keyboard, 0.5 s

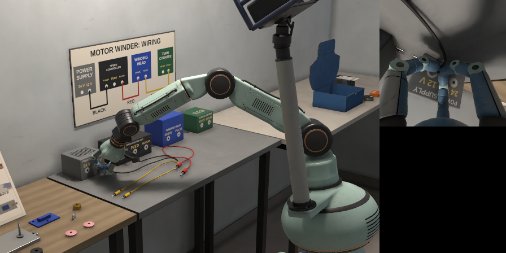R -325 789 1914, -42 84 34, -59 3 -80, 2, tips 0 -14 133, 1 2 132, -9 6 132. Base. Camera 1616, 0 31 95, 100 0 0

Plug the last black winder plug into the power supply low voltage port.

> r6 x2
